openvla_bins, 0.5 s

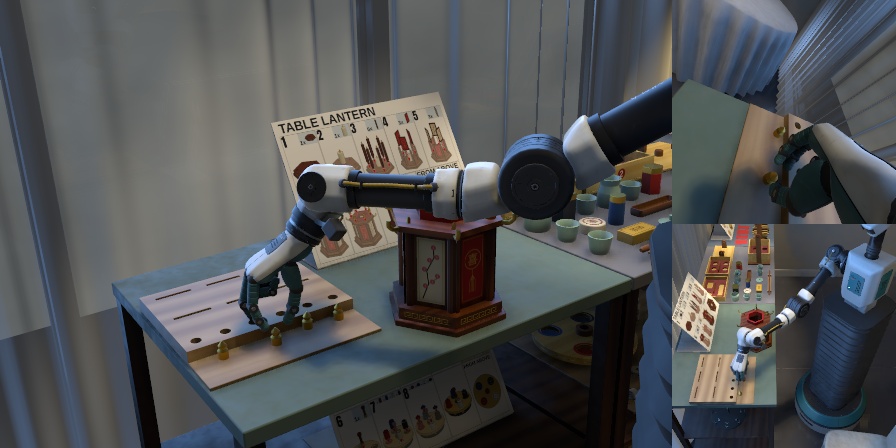R -95 148 1202, 5 93 35, -98 12 -18, 23, tips 15 28 124, 24 65 125, 7 66 125, -10 40 66, -21 39 59. Base. Camera 611, -5 -93 -36

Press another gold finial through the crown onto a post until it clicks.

128 140 132 129 129 129 59 128 128 128 128 128 128 128 128 128 128 128 128 128 128 128 128 128 128
